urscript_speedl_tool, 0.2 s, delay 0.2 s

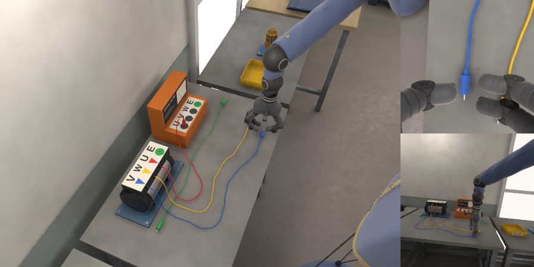R 247 1049 907, -1 100 0, -95 -1 32, 23, tips 0 -23 159, 15 22 160, -15 22 160. Camera 1099, -1 76 65, 100 2 0

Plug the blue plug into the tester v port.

speedl(in_tool([0.006, -0.009, 0.101, 0.00, 0.00, 0.00]), a=5)
rq_move(217)
set_thumb([0.000, 0.000, 0.000])
set_index([0.000, 0.000, 0.000])
set_middle([0.000, 0.000, 0.000])
